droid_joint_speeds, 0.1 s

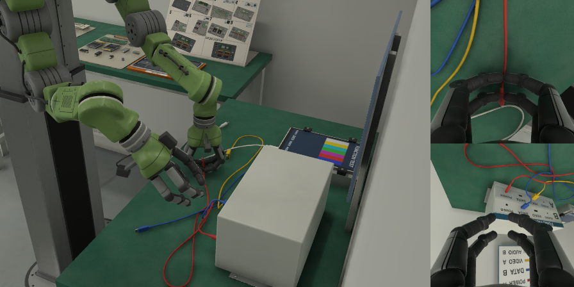R joints 29 -18 42 89 63 -102 -104, 540 -302 191, 62 25 -74, -38 93 0, 19, tips 18 -18 146, 18 17 146, -18 18 147, -18 -18 146. L joints -30 -17 61 38 30 -99 90, 426 3 11, 1 0 -100, -86 -50 -1, 0, tips 18 8 132, 18 -6 131, -18 -11 130, -18 10 130. Torso joints 826. Base. Camera 859 -959 769, -32 78 -54, 91 40 3

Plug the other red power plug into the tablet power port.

[0.00, 0.00, 0.00, 0.00, 0.00, 0.00, 0.00, 0.84, 0.000, 0.000, 0.000, 0.000, 0.000, 0.000, 0.000, 0.000, 0.000, 0.000, 0.000, 0.000, 0.10, -0.24, 0.34, 0.17, 0.17, -0.37, -0.28, 1.00, 0.000, 0.000, 0.000, 0.000, 0.011, -0.010, 0.000, 0.017, -0.015, 0.000, -0.010, -0.005, 0.000, 0.000, 0.000, 0.00]
